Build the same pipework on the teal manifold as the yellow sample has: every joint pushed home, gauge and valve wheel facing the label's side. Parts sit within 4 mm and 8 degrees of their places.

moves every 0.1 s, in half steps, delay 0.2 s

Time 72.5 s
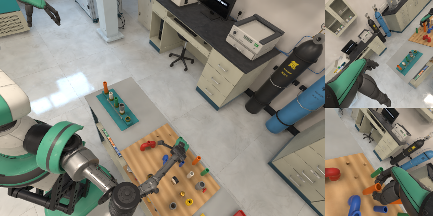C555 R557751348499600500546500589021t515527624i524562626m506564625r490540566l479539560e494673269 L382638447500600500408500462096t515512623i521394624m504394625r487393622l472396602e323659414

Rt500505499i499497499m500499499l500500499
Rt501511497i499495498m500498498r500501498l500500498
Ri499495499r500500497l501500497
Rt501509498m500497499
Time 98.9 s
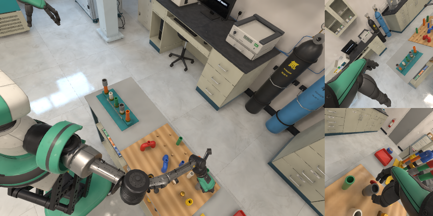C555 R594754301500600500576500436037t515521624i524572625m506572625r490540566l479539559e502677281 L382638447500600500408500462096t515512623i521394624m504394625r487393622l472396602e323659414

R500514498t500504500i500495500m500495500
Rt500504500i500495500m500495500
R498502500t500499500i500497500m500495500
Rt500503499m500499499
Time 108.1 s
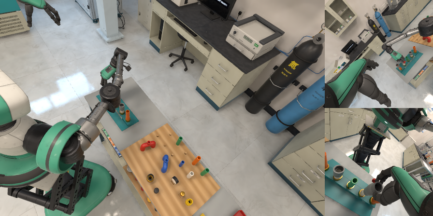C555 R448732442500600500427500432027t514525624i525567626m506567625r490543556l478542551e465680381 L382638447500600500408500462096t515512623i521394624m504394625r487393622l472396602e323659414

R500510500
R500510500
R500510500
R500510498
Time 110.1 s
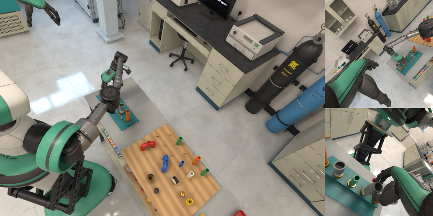C555 R448738443500600500427500432032t514523624i525570626m506570625r490543556l478542551e464683381 L382638447500600500408500462096t515512623i521394624m504394625r487393622l472396602e323659414

R504446494500502500500i499504500r500499505l501498506
R514434486500506500500r500499503l500499504
R531436463500514500500t500498500i499502500m500502500r500500502
R552448438500522500500r500500502l500500502
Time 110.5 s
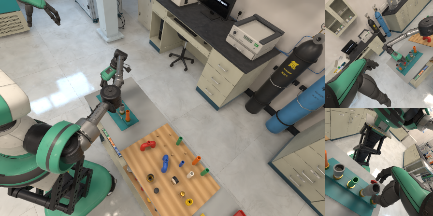C555 R449730442500600500426500433042t515518624i524576626m506575625r490541561l479540555e469678379 L382638447500600500408500462096t515512623i521394624m504394625r487393622l472396602e323659414

R566470420500532502500i500501500r500500502e623488404
R569490412498536502500r500500502l500500502e611496393
R567506410498538502500r500500502e596504385
R563512414498540502500e579508388
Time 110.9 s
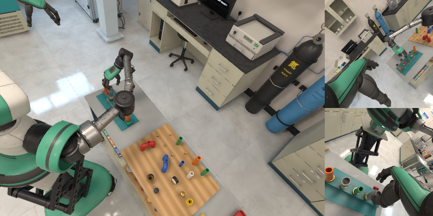C555 R459722430500600501416501446045t515517624i523577626m506577625r490541564l478540558e491675362 L382638447500600500408500462096t515512623i521394624m504394625r487393622l472396602e323659414

R559516416498540502500r500499501
R558516420498540502500r500499501l501499501
R556520420498540500500
R554518422500538500500
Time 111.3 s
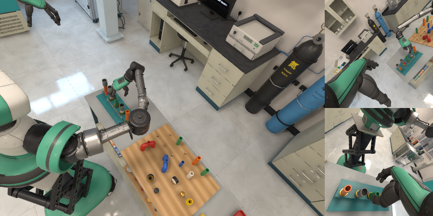C555 R473724410500600500403500475045t515517624i524577626m506577625r490540566l478539559e505676338 L382638447500600500408500462096t515512623i521394624m504394625r487393622l472396602e323659414

R550518422500538500500
R548518422500538502500
R546518425498538502500
R546518425498538500500
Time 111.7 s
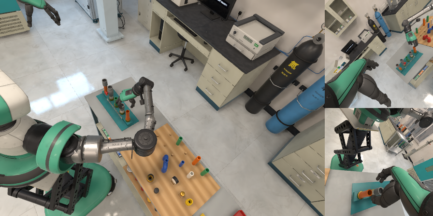C555 R482728396500600500400500498045t515517624i524577626m506577625r490540566l479539560e509678315 L383638447500600500408500462096t515512623i521394624m504394625r487393622l472396602e323659414

R544520425498538500500
R544518425500540500500
R542518425500538500500e473500401
R542520423500538500500e465502403
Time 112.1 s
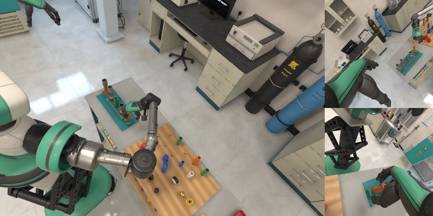C555 R491732381500600500403500525045t515517624i524577626m506577625r490540566l479539560e507677294 L382638447500600500408500462096t515512623i521394624m504394625r487393622l472396602e323659414

R542520423500538502500e459504407
R542518423500540502500
R540520421498538500500
R539522417498538500500
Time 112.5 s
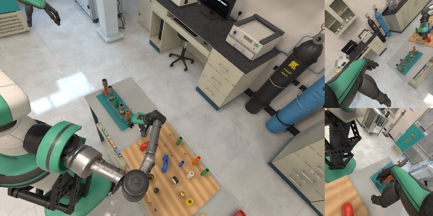C555 R500735366499600500414499551045t515517624i524577626m506577625r490540566l479539560e499678275 L382638447500600500408500462096t515512623i521394624m504394625r487393622l472396602e323659414

R539522417500538500500
R539522415500538500500
R539522413500538500500
R539524409498538500500
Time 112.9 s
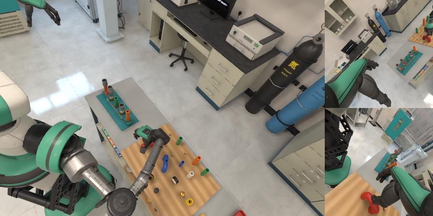C555 R508740349499600500431499572045t515517624i524577626m506577625r490540566l479539560e487676261 L382638447500600500408500462096t515512623i521394624m504394625r487393622l472396602e323659414

R539524403498538500500
R539524401498538500500e439506458
R537524403500536500500e441508464
R533524409500532500500
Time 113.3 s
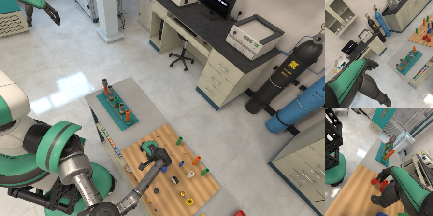C555 R516745330499600500453500588045t515517624i524577626m506577625r490540566l479539560e474676251 L382638447500600500408500462096t515512623i521394624m504394625r487393622l472396602e323659414

R526520421500524500500
R520516439500518500500
R513518464498512500500
R506522484e504494502
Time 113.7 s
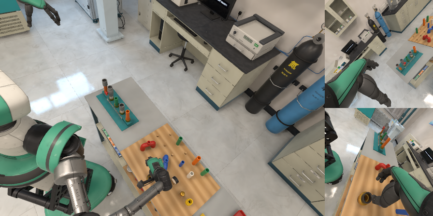C555 R522749312499600500472499596045t515517624i524577626m506577625r490540566l479539560e466677246 L382638447500600500408500462096t515512623i521394624m504394625r487393622l472396602e323659414

R502514498e508492504
R500506500e504494502
hold
hold
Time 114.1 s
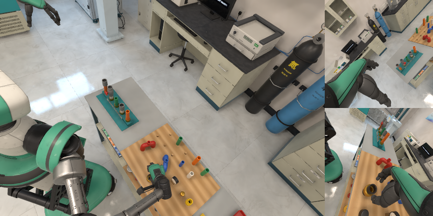C555 R523753309499600500476500597045t515517624i524577626m506577625r490540566l479539560e466676247 L382638447500600500408500462096t515512623i521394624m504394625r487393622l472396602e323659414

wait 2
R500508502
R500518502t500503500i500497500m500497500
R500528502502500498500t500505500i500495500m500495500e508498504
R500532500t500505500i500494500m500495500e512490506
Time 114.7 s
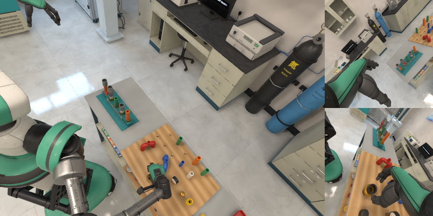C555 R523754309499600499475500597044t515517624i524576626m506577625r490540566l479539560e467677247 L382638447500600500408500462096t515512623i521394624m504394625r487393622l472396602e323659414

R498530500t500504500i500494500m500495500e512492506
R498522500t500504500i500494500m500495500e508502504
R500514500t500504500i500494500m500495500
R500506500t500504500i500494500m500495500
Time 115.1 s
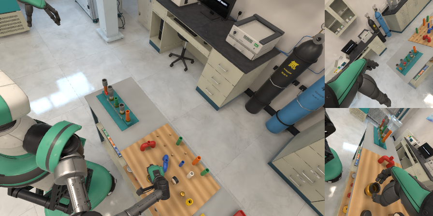C555 R523760309500600500476500597032t515523624i524569626m506570625r490540566l479539560e469676248 L382638447500600500408500462096t515512623i521394624m504394625r487393622l472396602e323659414

Rt500499500i500499500m500498500
Rt500505499i500497499m500499499l500500499
Rt501510497i499495498m500497498r500500497l500500498
Rt501514497i499493498m500495498l501500497
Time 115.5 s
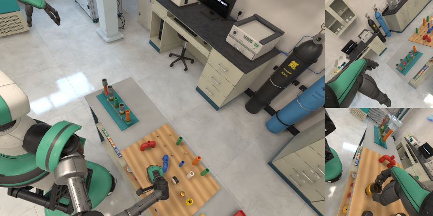C555 R523761310500600500475500597029t515523625i524567626m506567625r490540566l479539560e469676248 L382638447500600500408500462096t515512623i521394624m504394625r487393622l472396602e323659414

Rr500500497
Rr500500497l501501497
R500496500i499493498r500500497
R500484500r500500497l500500498
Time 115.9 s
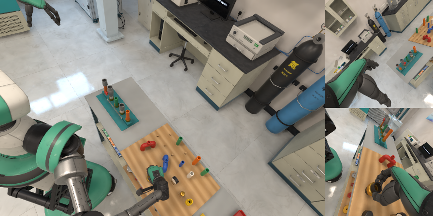C555 R523761309500600500476500597027t515525624i524566626m506567625r490540562l479539556e469676248 L382638447500600500408500462096t515512623i521394624m504394625r487393622l472396602e323659414

R498470504r500500497l500500498
R483462521500492500500
R463462539500482500500r499501498l500501498
R444464560500472500500
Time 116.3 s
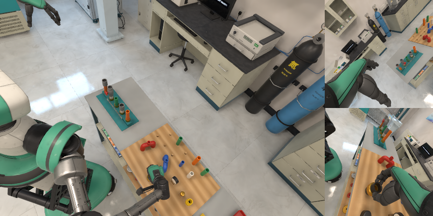C555 R522756311500600500474500597027t515525624i524566625m506567625r491540559l479540553e468674247 L383638447500600500408500462096t515512623i521394624m504394625r487393622l472396602e323659414

R434466574500466500500
R431466582500462502500r500501498l500501499
R431468584500462502500
R433468586500462500500
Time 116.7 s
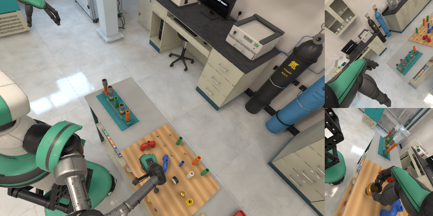C555 R510749325500600500453500588027t515525624i524566625m507567625r490541557l479541552e471671249 L382638447500600500408500462096t515512623i521394624m504394625r487393622l472396602e323659414

R435468586500460500500t502512497r500502499l500501499
R437466590500460502500
R439468592500462502500
R439468594500464500500
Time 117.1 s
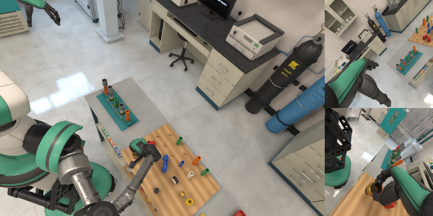C555 R496743342500600499431500572027t515525624i524566625m507567625r490543556l478542551e482670256 L382638447500600500408500462096t515512623i521394624m504394625r487393622l472396602e323659414

R441468596502464500500
R443468598502466500500
R445468600500468502500
R449468602500472502500
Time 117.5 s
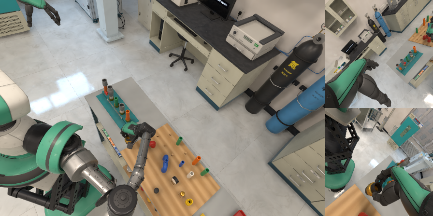C555 R484737362500600499415500552027t515525624i524566625m507567625r490543556l478542551e496673271 L382638447500600500408500462096t515512623i521394624m504394625r487393622l472396602e323659414

R451470602502474500500
R453470604502476500500
R455472603502480500500
R457472605500484500500
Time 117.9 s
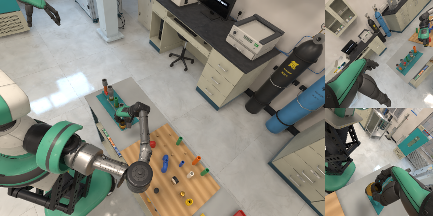C555 R474731382499600499406500535027t515525624i524566625m507567625r490543556l478542551e507677295 L383638447500600500408500462096t515512623i521394624m504394625r487393622l472396602e323659414

R459476605500486500500
R461478607502488500500
R465484609502490500500e486502617
R469490605502492500500
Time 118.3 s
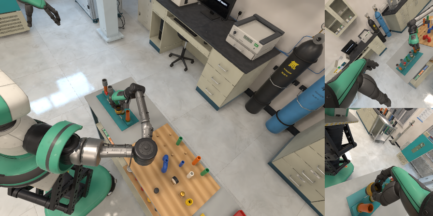C555 R466727404499600498403499525027t515525624i524566625m507567625r490543556l478542551e509680321 L382638447500600500408500462096t515512623i521394624m504394625r487393622l472396602e323659414

R475498599
R481506583502498498500
R486514564502498498500
R493520538
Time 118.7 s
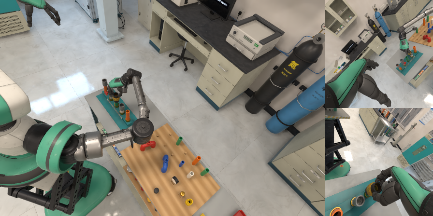C555 R460726424499600498402499520027t515525624i524566625m507567625r490543556l478542551e503681342 L382638447500600500408500462096t515512623i521394624m504394625r487393622l472396602e323659414

R499522518
R502514504
hold
hold
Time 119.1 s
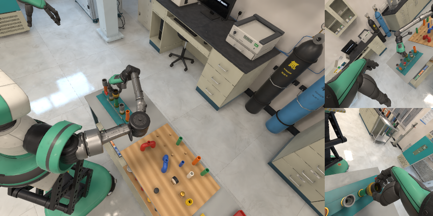C555 R459730430499600498402500520027t515525624i524566625m507567625r490543556l478542551e501682348 L382638447500600500408500462096t515512623i521394624m504394625r487393622l472396602e323659414

hold
hold
hold
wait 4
R498502498502500502500
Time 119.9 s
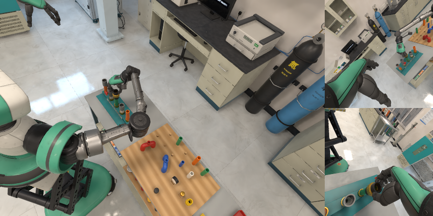C555 R460730429499600499402500520027t515525624i524566625m507567625r490543556l478542551e501682347 L382638447500600500408500462096t515512623i521394624m504394625r487393622l472396602e323659414

R496504496
R496504496502500502500
R498504498
R500508498502500500500
R500510500
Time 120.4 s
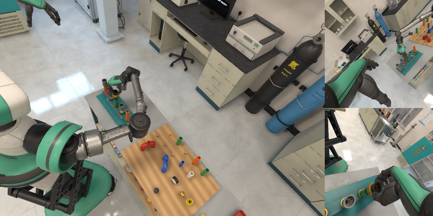C555 R459731429498600500402498520027t515525624i524566625m507567625r490543556l478542551e501683346 L382638447500600500408500462096t515512623i521394624m504394625r487393622l472396602e323659414

R500510500
R500510500
R500510498
R500510498
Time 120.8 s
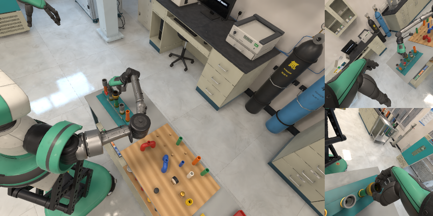C555 R459733429498600501402498520027t515525624i524566625m507567625r490543556l478542551e501684346 L382638447500600500408500462096t515512623i521394624m504394625r487393622l472396602e323659414

R500510500
R500510500t503512497i498492498
R500510500e500496502
R500510500
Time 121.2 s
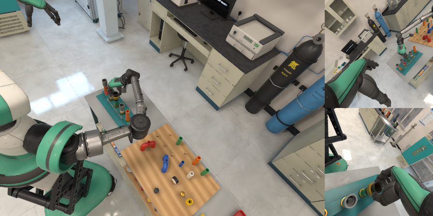C555 R459736429499600501402498520027t515525624i524566625m507567625r490543556l478542551e501685346 L382638447500600500408500462096t515512623i521394624m504394625r487393622l472396602e323659414

R500510500
R500508498
R500504498t500512498
hold
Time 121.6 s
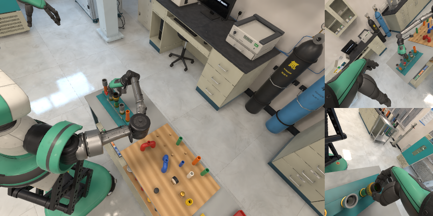C555 R459738429498600501402498520027t517525624i523567625m506567625r490543556l478542551e501685346 L382638447500600500408500462096t515512623i521394624m504394625r487393622l472396602e323659414

hold
hold
Rt501510498i499494499m500496499
Rt500504500i500498500m500499500
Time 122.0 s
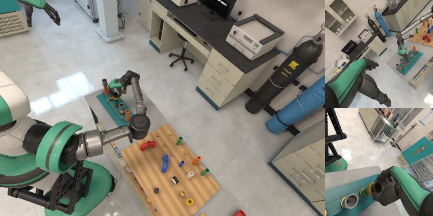C555 R459738429498600501402498520027t516525624i523566625m506567625r490543556l478542551e501685346 L382638447500600500408500462096t515512623i521394624m504394625r487393622l472396602e323659414

R500502500t500499500i500501500m500501500
Rt500499500i500501500m500501500
Rt500498500i500502500m500502500
R500498498t500498500i500502500m500502500
R500484498t500495500i500506500m500505500r500500501l500500501
R502466498i500507500m500506500r500498504l500498503
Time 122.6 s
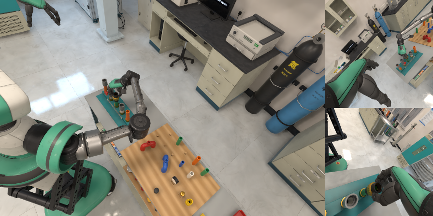C555 R459738429498600501402498520033t516521625i524569626m506569625r490543556l478542551e501685346 L382638447500600500408500462096t515512623i521394624m504394625r487393622l472396602e323659414

R504446496500502500500m500505500r500499504l501497504
R508430492500504500500t500501500i500501500m500502500r500498506l500499503
R523418477500508500500l500500502
R543420461500514500500r500500504l500500502
